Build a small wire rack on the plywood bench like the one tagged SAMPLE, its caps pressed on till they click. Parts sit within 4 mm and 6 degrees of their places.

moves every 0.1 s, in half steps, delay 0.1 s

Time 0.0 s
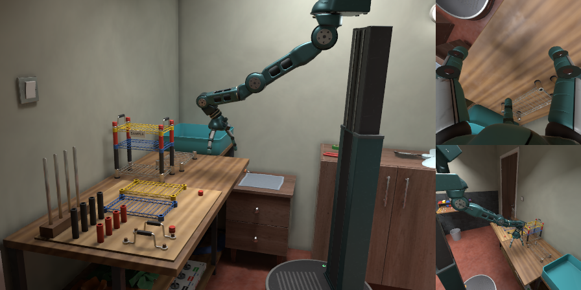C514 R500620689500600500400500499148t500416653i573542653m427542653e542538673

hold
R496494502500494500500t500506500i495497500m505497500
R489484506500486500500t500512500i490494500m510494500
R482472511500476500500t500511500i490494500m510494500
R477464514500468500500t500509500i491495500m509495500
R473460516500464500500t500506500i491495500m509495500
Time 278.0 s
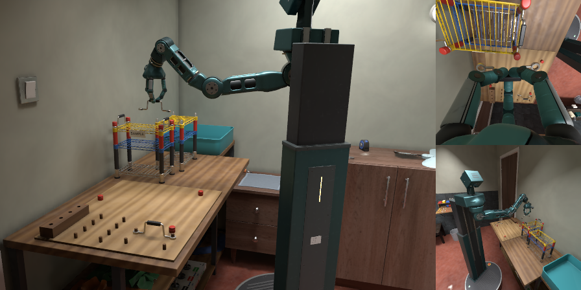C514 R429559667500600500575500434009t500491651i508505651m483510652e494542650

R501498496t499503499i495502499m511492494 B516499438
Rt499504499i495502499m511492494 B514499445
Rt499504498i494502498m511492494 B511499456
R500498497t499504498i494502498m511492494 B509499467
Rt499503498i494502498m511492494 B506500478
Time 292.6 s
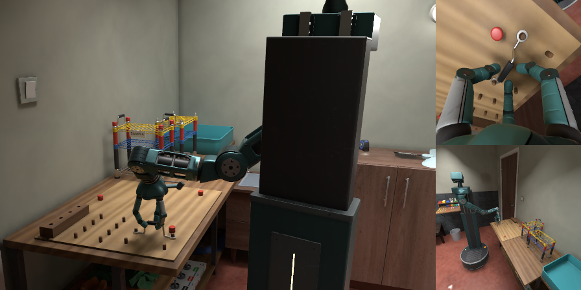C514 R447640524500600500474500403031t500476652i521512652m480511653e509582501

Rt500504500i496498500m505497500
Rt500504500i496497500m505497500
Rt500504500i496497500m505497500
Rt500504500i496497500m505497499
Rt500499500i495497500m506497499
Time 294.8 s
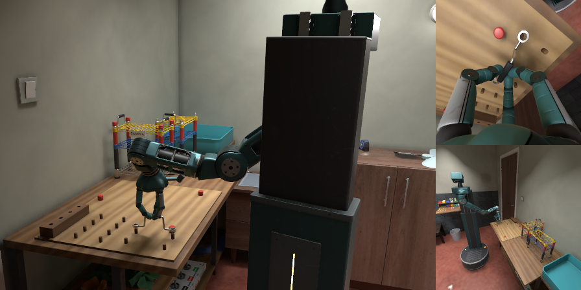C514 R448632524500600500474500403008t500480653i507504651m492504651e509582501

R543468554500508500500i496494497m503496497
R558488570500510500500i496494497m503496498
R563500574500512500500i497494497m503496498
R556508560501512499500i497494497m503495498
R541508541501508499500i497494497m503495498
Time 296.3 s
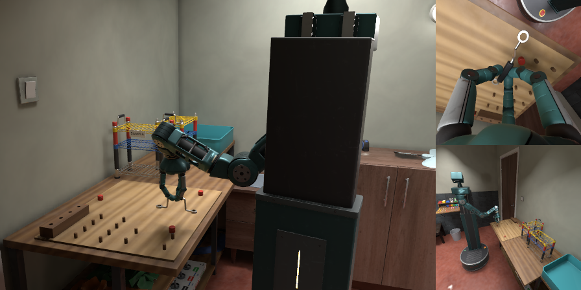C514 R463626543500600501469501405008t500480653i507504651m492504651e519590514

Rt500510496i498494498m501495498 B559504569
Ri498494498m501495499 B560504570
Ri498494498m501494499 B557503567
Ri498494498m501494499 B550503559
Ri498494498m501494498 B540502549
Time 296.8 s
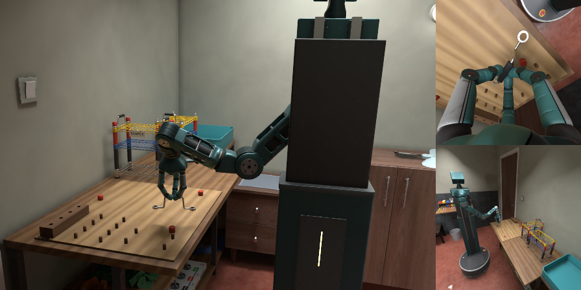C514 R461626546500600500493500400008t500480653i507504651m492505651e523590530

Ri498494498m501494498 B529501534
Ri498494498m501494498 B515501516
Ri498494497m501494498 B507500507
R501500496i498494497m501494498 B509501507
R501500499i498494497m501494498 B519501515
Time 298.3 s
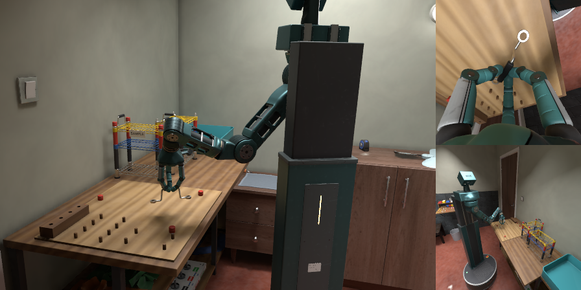C514 R456626568499600500531500405008t500480653i507504651m492504651e518590579

Ri498494498m501494498 B568503546
Ri498494498m501494498 B564503544
Ri498494498m501494498 B560503542
Ri498494497m501494498 B553502537
Ri498494497m501494498 B546502531
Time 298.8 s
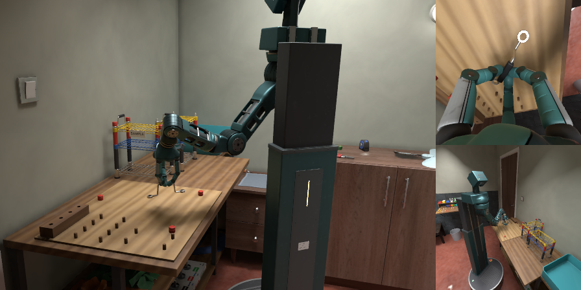C514 R451626580499600500546500411008t500480653i508504651m492505651e511590598

Ri498494498m501494498 B537501525
R500498497i498494498m501494498 B528501519
R501498499i498494498m501494498 B518501511
Ri498494498m501494498 B509501505
Ri498494498m501494498
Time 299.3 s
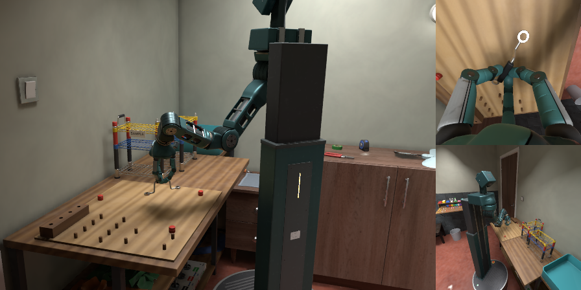C514 R446626587500600500553500415008t500480653i508504651m492505651e505590610

Ri498494498m501494498
Ri498494498m501494499
Ri498494498m501494499
R499500501i498494497m501494498
Ri498494498m501494498
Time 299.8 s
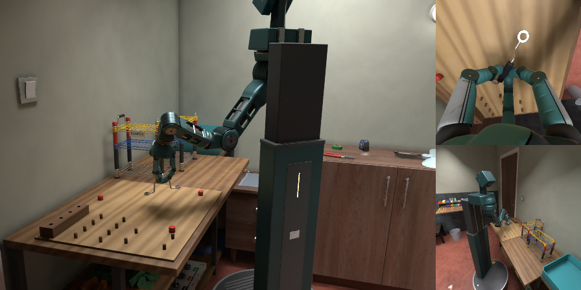C514 R447626587499600500553500415008t500480653i508504651m492505651e505590611

Ri498494498m501494498
Ri498494498m501494498
Ri498494498m501494498
Ri498494498m501494498
R496494507i498494498m501494498
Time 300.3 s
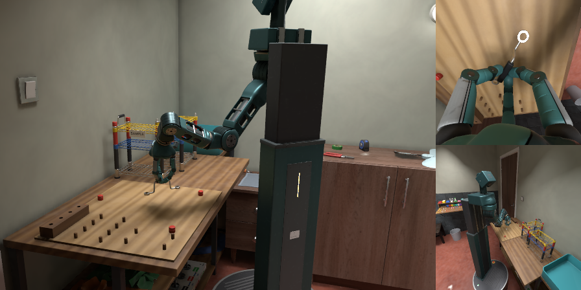C514 R447626587499600500553500415008t500480653i507504651m492505651e505590611

R484478521500498500500i498494497m501494498
R470460540501494501500i498494497m501494498
R457444555501494501500i498494497m501494498
R451432564500494500500i498494498m501494498
R450426568500494500500i498494498m501494498
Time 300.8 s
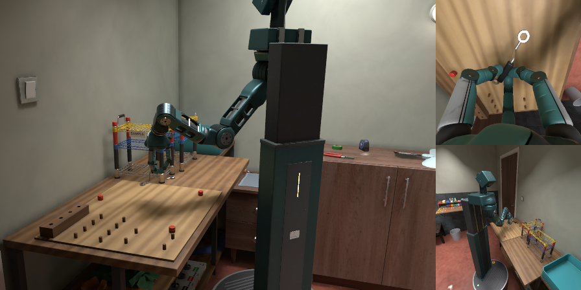C514 R438615598499600500557501418008t500480653i507504651m492505651e499587614

R452422569501494501500i498494498m501494498
R453422568501494501500i498494498m501494498
R453420568i498494498m501494498
R455422569503498500500i498494498m501494498
R453422571503498500500i498494498m501494498
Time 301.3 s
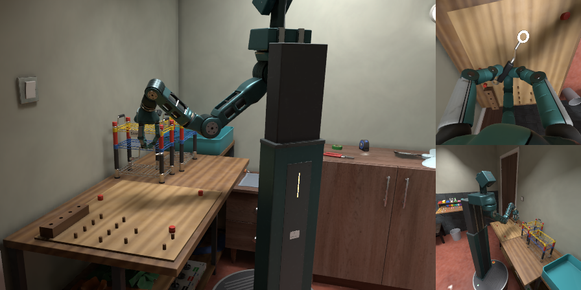C514 R425594616499600501560502420008t500480653i507504651m492505651e486576620

R455424572i498494498m501494498
R458424575i498494498m501494498
R462428579501502501500i498494498m501494499
R467432583501504501500i498494498m501494499
R477438589501504501500i498494497m501494498
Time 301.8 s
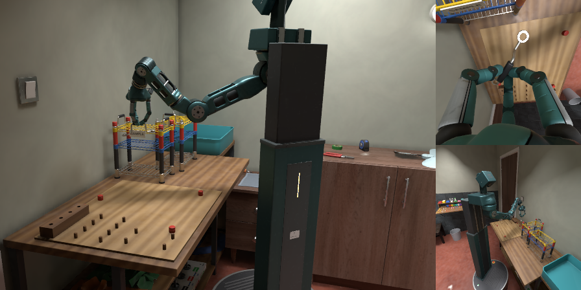C514 R415577633499600502560502420008t500480653i507504651m492505651e476565628

R486446597500506500500i498494498m501494498
R498458605500508500500i498494498m501494498
R508468609501510501500i498494498m501494498
R515476610503510500500i498494498m501494498
R519480611503512500500i498494498m501494498
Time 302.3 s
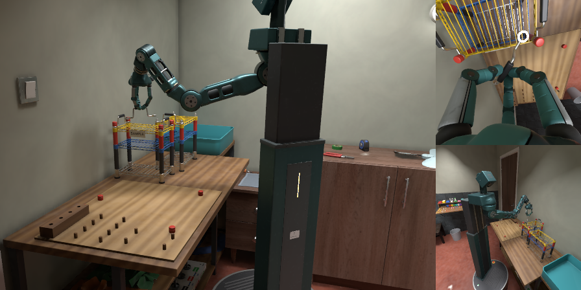C514 R414565660499600503554503416008t500480653i507504651m492505651e470556643

R524484609503512500500i498494497m501494498
R526488609500514500500i498494497m501494498
R529488609500516500500i498494497m501494498
R535490608500518500500i498494498m501494498
R539494607500520500500i498494498m501494498
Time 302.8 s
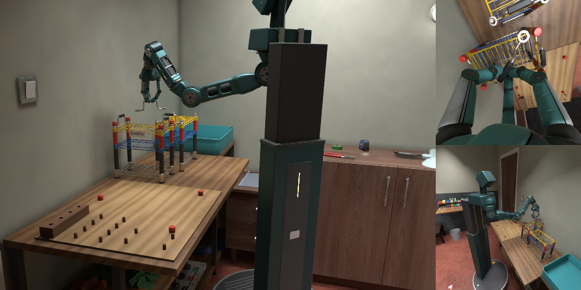C514 R420562689500600503543503410008t500480653i507504651m492504651e471554660

R542498607500522500500i498494498m501494498
R544506604500524500500i498494498m501494498
R547512603497526500500i498494498m501494498
R549518602497528500500i498494498m501494498
R550518600499528501500i498494498m501494498
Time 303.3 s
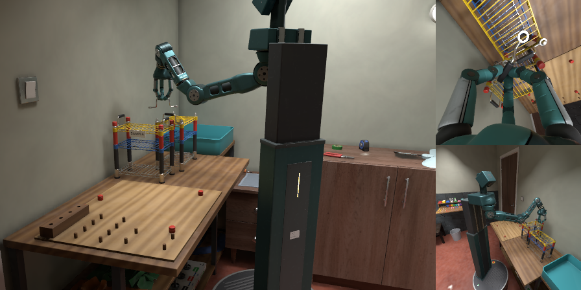C514 R431563716500600502523501403008t500480653i507504651m492505651e476554678

R548520599499528501500i498494498m501494498
R548522599500530500500i498494498m501494498
R547522601500532500500i498494498m501494499
R546522599500532500500i498494498m501494499
R544522598500530500500i498494497m501494498
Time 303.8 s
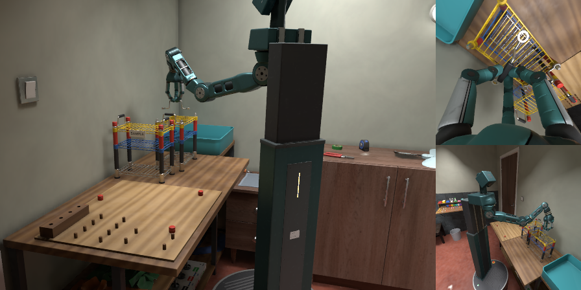C514 R444569743500600500496500400008t500480653i507504651m492505651e484553693

R541522587500526500500i498494498m501494498
R531516568501520501500i498494498m501494498
R520510544501514501500i498494498m501494498
R508504521i498494498m501494498
Ri498494498m501494498
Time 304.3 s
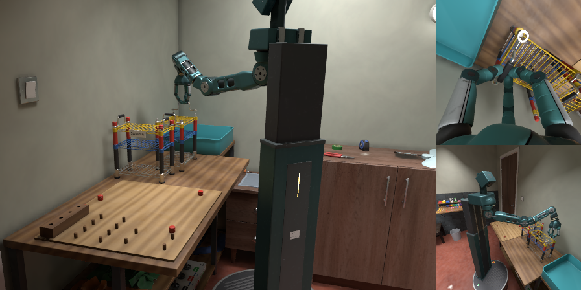C514 R452573761500600500477500403008t500480653i507504651m492505651e490546703

Ri498494497m501494498
Ri498494497m501494498
Ri498494498m501494498
Ri498494498m501494498
Ri498494498m501494498
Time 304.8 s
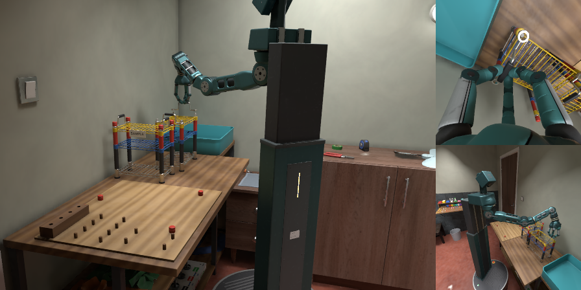C514 R452573761500600500477500403008t500480653i508504651m492505651e490546703

Ri498494498m501494498
Ri498494498m501494498
Ri498494498m501494498
R501500499501502499500i498494497m501494498
R503504497507502498500i498494497m501494498
R502510494510502501500i498494498m501494498
R502514494i498494498m501494498
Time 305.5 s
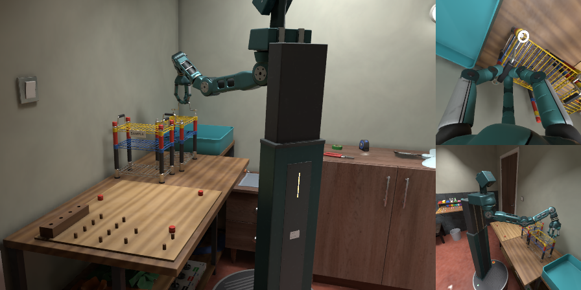C514 R452574761500600502476502403008t500480653i507504651m492505651e490547703

R501516499i498494498m501494498
R501516501i498494498m501494498
R501520501i498494498m501494498
R499524501i498494498m501494499
R497524500i498494498m501494499
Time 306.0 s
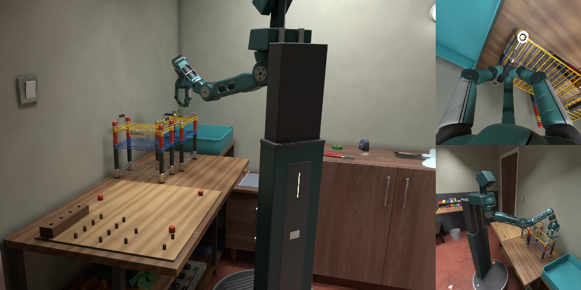C514 R452578760499600505476505403008t500480653i508504651m492505651e491553701

R497514500i498494498m501494499
R500504500i498494498m501494498
Ri498494498m501494498
Ri498494498m501494498
Rt500506498i499497499m500496499
R500500500t500501500i500499500m500499500
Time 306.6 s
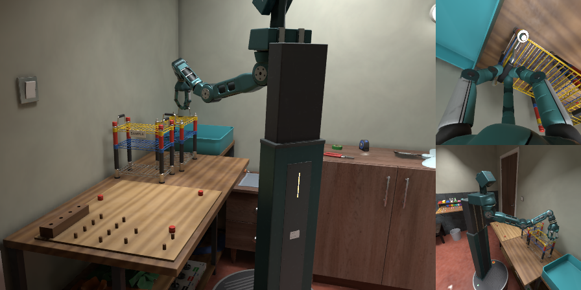C514 R452581760499600505476505403008t500480653i507504651m492504651e491554701

R500490500t500499500i501500500m499500500
R500470500t500499500i502501500m498501500
R501452499t500499499i502501500m498501500
R504440493501498499500t500498499i503502500m497502500
R513448479503494500500t500493499i510506500m490506500
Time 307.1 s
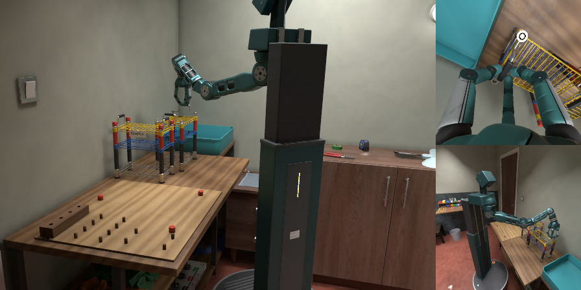C514 R452574760500600505476505403013t500478653i509505652m490506651e490551702

R523470462503488500500t500491500i514508501m487508501
R536500444504480501500t500494500m488507501
R545526428506476500500t500499500m493504501
R550546416506472500500t500502500i503502500
R549556412507472498500
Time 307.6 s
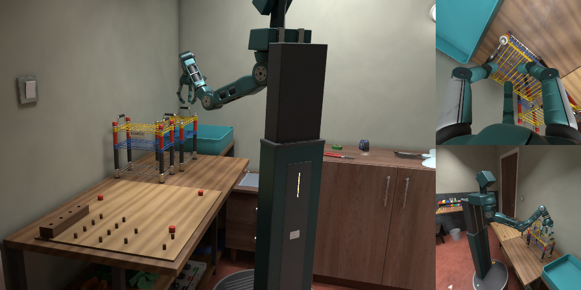C514 R460572747498600509491509401039t500470652i523513652m477513652e492563697

R546560412507472498500
R540562413506474500500
R536564411504474498500
R530564409503474497500
R523562408501476496500
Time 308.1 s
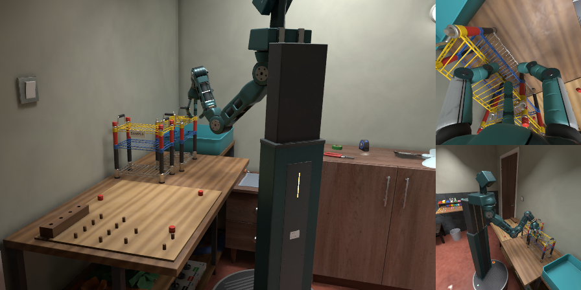C514 R471588724495599515515516402039t500472652i524514652m476514652e503588681

R517558405498478496500
R513556404496478496500
R508554403494478495500
R505552401494480495500
R507548399494480495500
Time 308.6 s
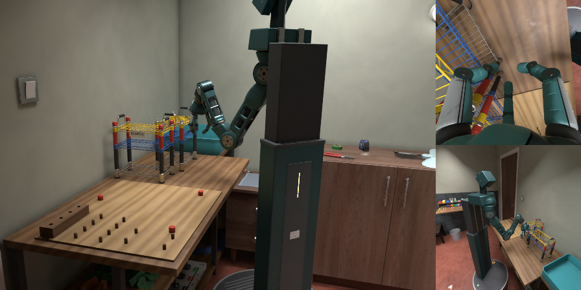C514 R475602699496599513535513407039t500472652i524514652m476514652e515602663

R507546399493480496500
R505544398493480496500
R505542398494482498500
R508540398494482498500
R509540396493482496500
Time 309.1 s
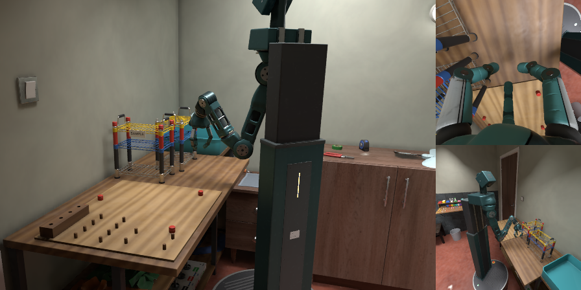C514 R477614672497600508551508414039t500472652i524514652m476514652e528609649

R509540396494482495500
R508542398494482498500
R508544398494482498500
R509544396494482498500
R509542396496482499500
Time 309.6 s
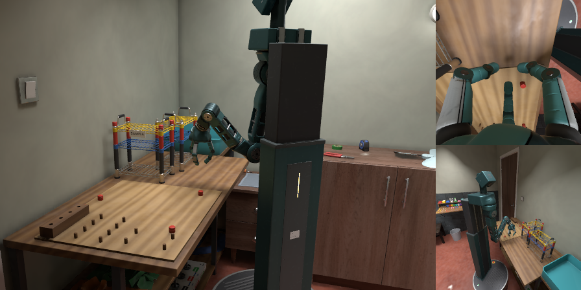C514 R480625645500600504565503424039t500472652i524514652m476514652e539611643

R510542399496482499500
R508542403494482500500
R506538412494484500500
R506530430496488499500
R503520454496492499500
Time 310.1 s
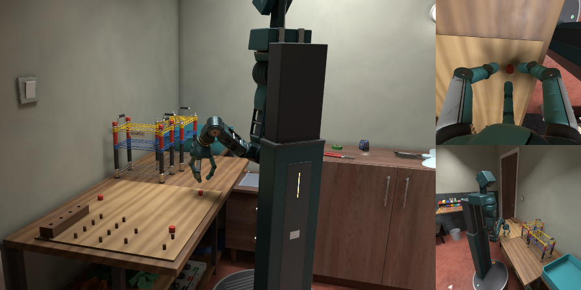C514 R482636620500600501576501435039t500472652i524514652m476514652e543611641

R500508479
R500502494
R500500500500500500500
hold
hold
R499518501t500501500i499499500m501500500
